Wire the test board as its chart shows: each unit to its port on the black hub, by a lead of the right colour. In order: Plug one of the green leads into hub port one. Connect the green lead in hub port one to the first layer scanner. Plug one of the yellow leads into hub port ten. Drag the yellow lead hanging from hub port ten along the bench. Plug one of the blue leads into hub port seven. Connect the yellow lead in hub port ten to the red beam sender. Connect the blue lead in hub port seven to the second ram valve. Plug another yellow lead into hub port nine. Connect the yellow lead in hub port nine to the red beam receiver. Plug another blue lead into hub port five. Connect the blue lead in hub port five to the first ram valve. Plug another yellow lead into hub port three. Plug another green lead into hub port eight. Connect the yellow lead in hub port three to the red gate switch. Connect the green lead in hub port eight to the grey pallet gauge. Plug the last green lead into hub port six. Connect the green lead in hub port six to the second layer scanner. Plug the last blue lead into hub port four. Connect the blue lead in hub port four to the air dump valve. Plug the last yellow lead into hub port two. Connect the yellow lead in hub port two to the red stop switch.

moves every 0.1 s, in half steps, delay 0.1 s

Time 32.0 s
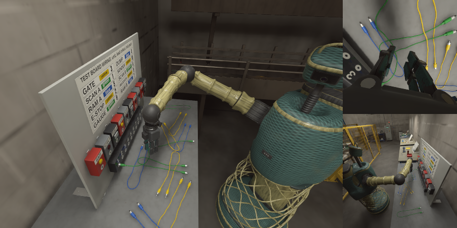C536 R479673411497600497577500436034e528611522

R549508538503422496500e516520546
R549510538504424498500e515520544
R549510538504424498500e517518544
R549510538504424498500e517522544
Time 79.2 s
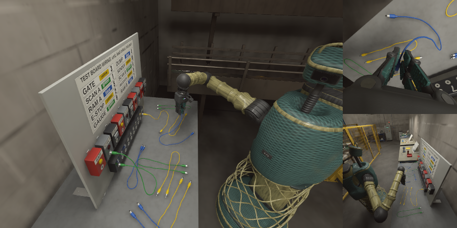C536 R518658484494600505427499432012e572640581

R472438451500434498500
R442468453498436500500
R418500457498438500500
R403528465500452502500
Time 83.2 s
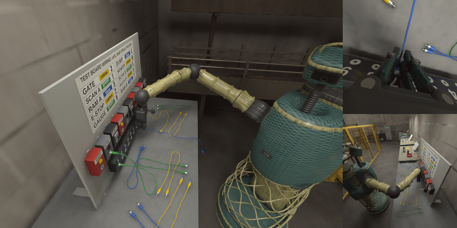C536 R453682465493600500489499401012e543617550

hold
hold
hold
hold
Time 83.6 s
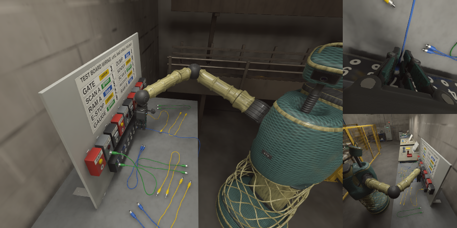C536 R453682465492600500489499401012e543617550

hold
R502498500500500500500
hold
hold
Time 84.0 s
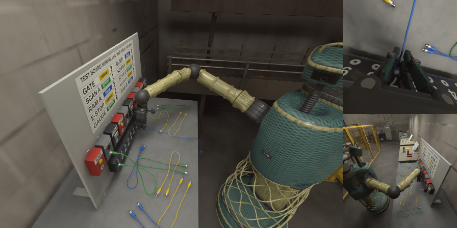C536 R453682465492600500489499401012e543617550

hold
R502498500500500500521
hold
hold
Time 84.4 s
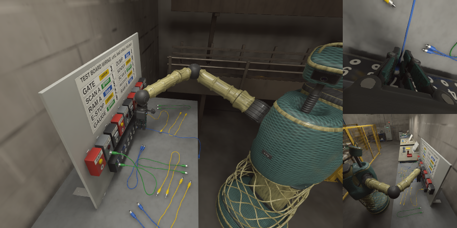C536 R453682466492600500490499401022e543617550

R502498498
hold
hold
hold
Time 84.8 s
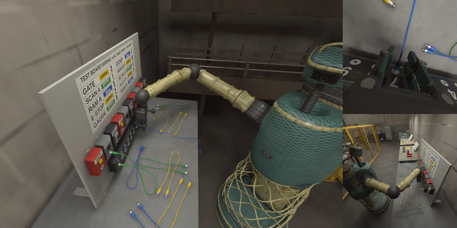C536 R453682465492600500489499401033e543617550

hold
hold
hold
hold
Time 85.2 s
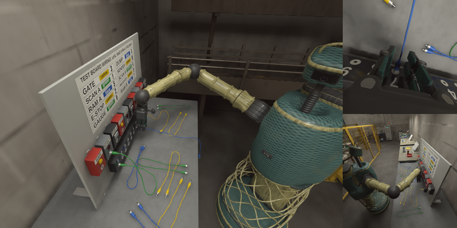C536 R453682465492600500489499401033e543617550

hold
hold
hold
R512484501
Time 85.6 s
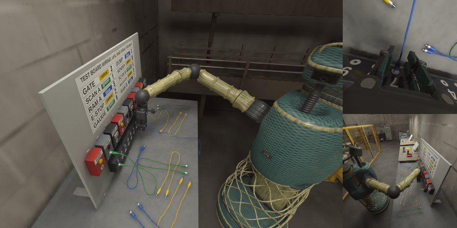C536 R453682465492600500489499401033e543617550

R525472503502496500500
R542472511502480498500
R553482520500462496500
R556498528501444494500
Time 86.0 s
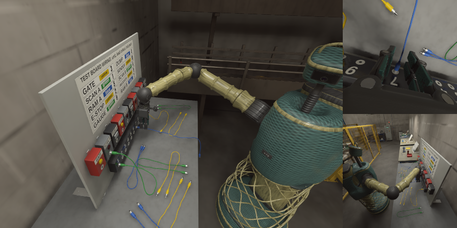C536 R460678467493600500500500400033e548618556

R552510532501430492500e527532539
R550518532503426492500e527538539
R548520534503426492500e526534535
R546522535505424493500e526532533
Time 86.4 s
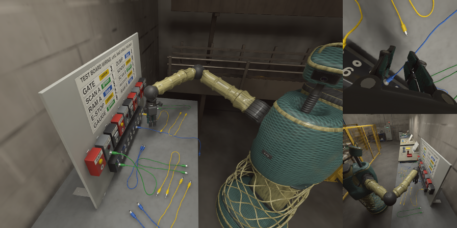C536 R471680474498600499550500414033e554625565

R546524533505426493500e526532531
R548530534505438495500
R549536536504452498500
R535538524502474498500
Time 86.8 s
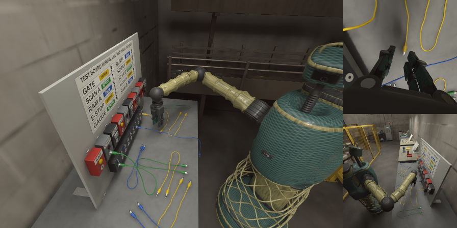C536 R482687483501600503586501450033e561634573

R518536512502492498500
R506522501
hold
R502496498
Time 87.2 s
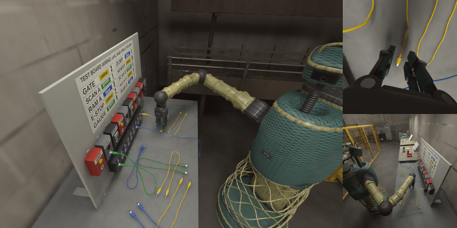C536 R485693485502600504590500456033e562636574

hold
hold
hold
hold
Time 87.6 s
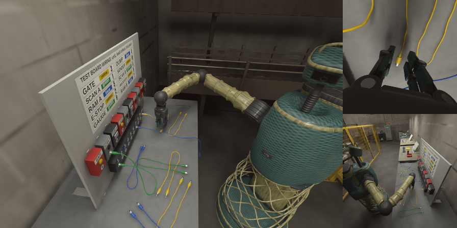C536 R485693485502600504590500456033e562636574

R502516498500500500490
R502534496
R502540496
R502534498
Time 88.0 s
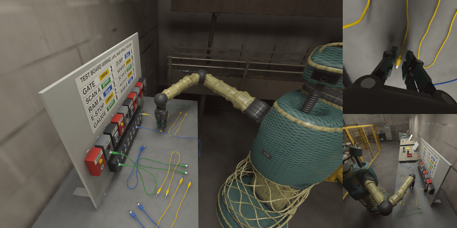C536 R485699485502600504590500456023e562636574

R502526500
R502518500
hold
R500504500
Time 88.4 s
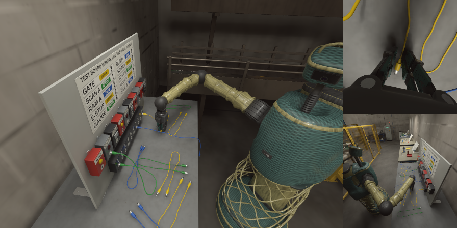C536 R486703485502600504590500456023e562637574

hold
R500504500500500500490
R500504500500500500490
R500504500500500500490
R502502498502500500487
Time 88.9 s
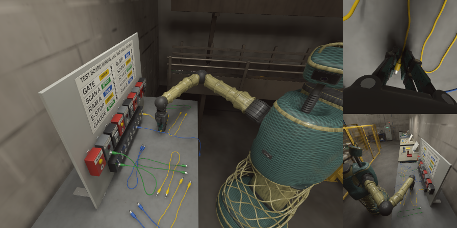C536 R485703485501600503590500456013e562638574

hold
hold
R500502500
hold
hold
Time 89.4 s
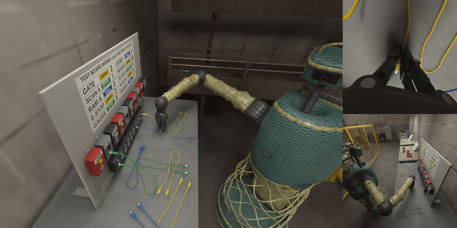C536 R486703485501600504590500456012e562637574

R500486498
R496466498500502500500
R491438493500512500500
R486420488500524500500
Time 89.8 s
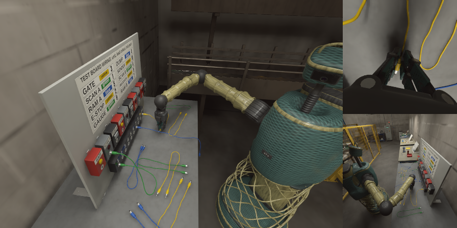C536 R484696484502600504588500453012e562635574

R484412484500542500500
R484416484502558498500e484468482
R482418484502566498500e481468478
R482422484500568500500
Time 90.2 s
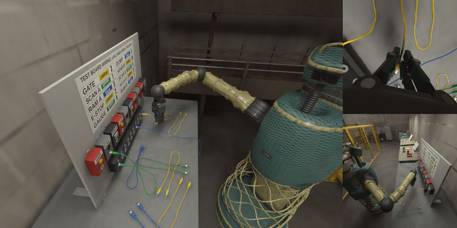C536 R481677481504600503562500421012e558628569

R480420484500568500500
R478420487500568500500
R472420485502568500500
R464422486502564500500
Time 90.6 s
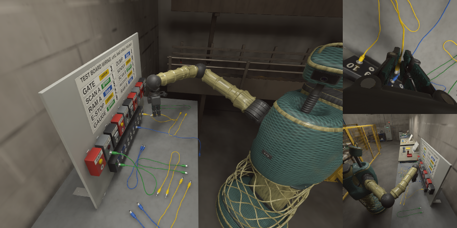C536 R475659478505600500514500401012e555618564

R452428490500546500500e477458462
R443440493500526502500e475466461
R447464496500512502500
R460486499
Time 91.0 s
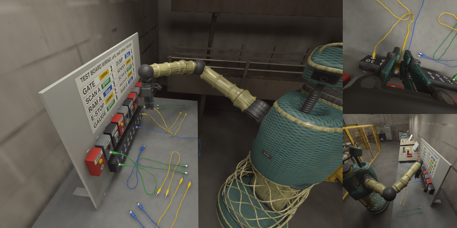C536 R464647477505600499489499401012e550610555

R480496500
hold
hold
hold
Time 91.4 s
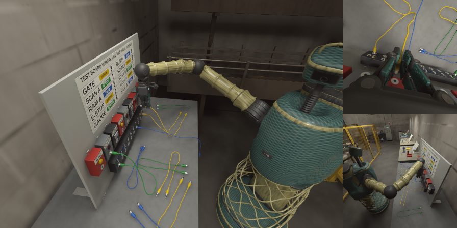C536 R461646477504600499490499401012e549609554

hold
hold
R489496493
R476494489
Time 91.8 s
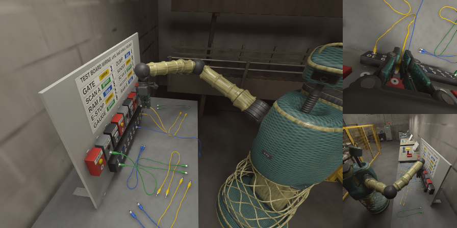C536 R460646476504600499490499401012e548609553

R475496491
R482498498
R484498502
R484498502
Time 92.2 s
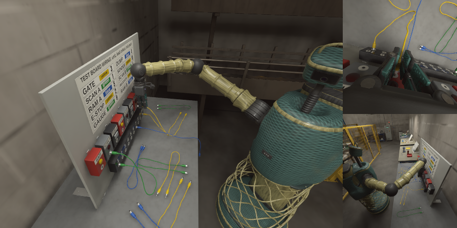C536 R456646476505600499490499401012e546607549

R480498500
R478500501
R482500500
hold
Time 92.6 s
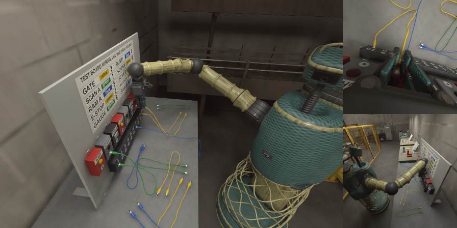C536 R453646476506600499490500401012e545606547

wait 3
R498500498
R504500498
hold
R504498498
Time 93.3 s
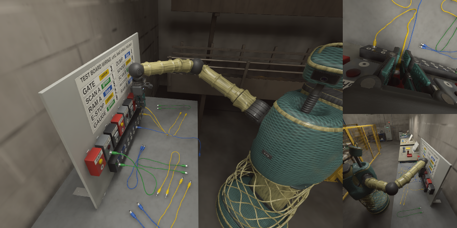C536 R453646476504600499489500401012e546606548

hold
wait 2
R504498498500500500521
hold
R504498498
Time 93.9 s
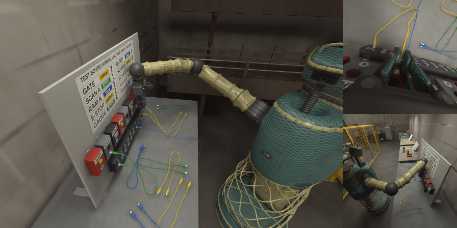C536 R454646476504600499489499401020e546606549

hold
hold
hold
R510484497
R522472495e505500507
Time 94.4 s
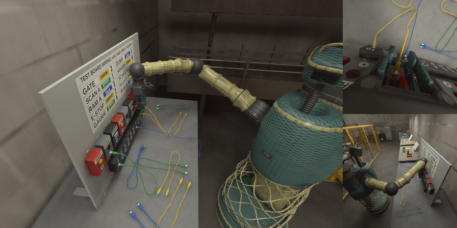C536 R454646476504600499489500401033e546606549

R549468492e517502522
R575478491500498500500e526508535
R595500487500494500500e532524547
R605526483500490500500e532536550
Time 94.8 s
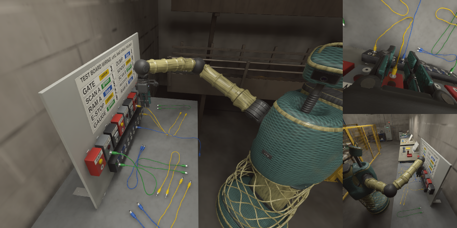C536 R467640474503600499491499400033e551609556

R607546485500484500500e533546552
R605558485500482500500
R601564484500482500500
R599566484500480500500
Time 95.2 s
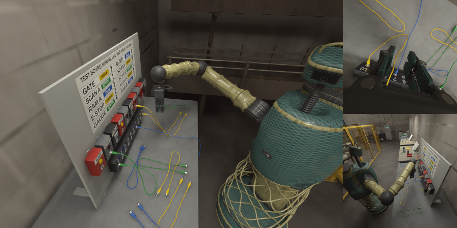C536 R489651471502600500502500400033e558619567

R597570484500480500500
R595572487500480498500
R595574487498480498500
R595574485498482500500
